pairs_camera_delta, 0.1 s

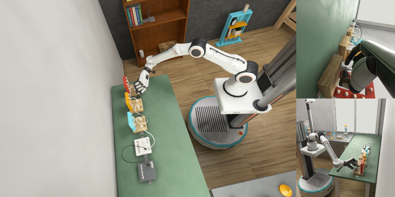R -120 -75 1208, -77 52 37, 26 78 -57, 8, tips 24 45 154, 27 88 157, 9 62 93, -14 60 82, -31 58 75. Base. Camera 1818, -12 -50 -86

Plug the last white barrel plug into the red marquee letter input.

position x=+10 y=-5 z=-2 grip=+4 thumb thumb_x=+1 thumb_y=-3 thumb_z=+0 index index_x=-1 index_y=+3 index_z=+0 middle middle_x=-1 middle_y=-1 middle_z=+9 ring ring_x=+0 ring_y=-3 ring_z=+6 little little_x=+1 little_y=-2 little_z=+5 | base forward=+0 left=+0 turn_left=+0.0
